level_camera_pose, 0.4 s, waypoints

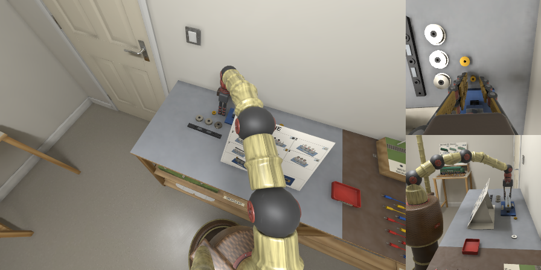R 126 847 652, 0 100 -1, 40 1 92, 31. Base. Camera 885, 0 87 49, 100 0 0
R532712413500600499540501592031 B500500500

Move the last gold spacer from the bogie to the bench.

R543694408
